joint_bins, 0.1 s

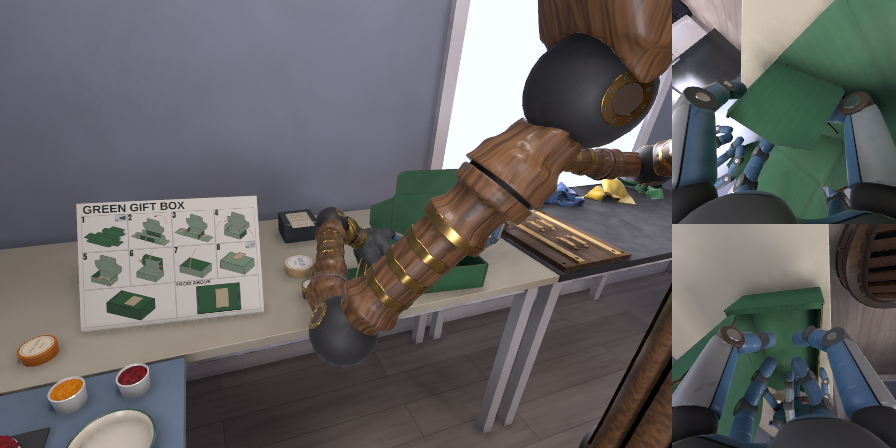R joints 45 61 -103 128 49 -88 -37, 525 -38 133, 20 16 -97, -50 86 3, 40, tips 0 -30 179, 29 0 179, 0 30 179, -30 0 179. L joints 77 35 -94 97 88 -79 -78, 561 130 51, -6 -81 -58, 4 58 -82, 55, tips 0 45 176, 81 -1 181, 0 -30 179, -104 3 179. Torso joints 396. Base. Camera -239 662 632, 84 -32 -44, -34 -94 4

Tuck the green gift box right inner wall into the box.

125 129 131 124 134 128 123 52 128 128 128 128 128 128 128 128 128 128 128 128 128 128 128 128 128 128 128 87 128 128 128 128 128 128 128 128 128 128 128 128 128 128 128 128
